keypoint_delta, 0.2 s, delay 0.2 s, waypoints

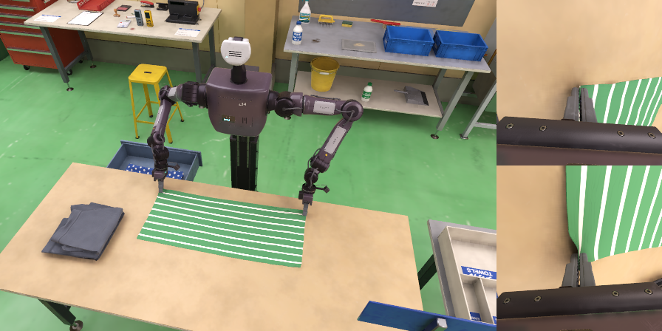R -456 1399 1167, -8 90 -42, -3 -42 -91, 2. L 305 1398 1020, -8 91 -42, -17 -42 -89, 2. Base. Camera 2217, 1 72 70, 100 -1 0

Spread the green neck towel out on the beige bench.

R500501503499497492499500501 L499501499501501505500497497 B500501500
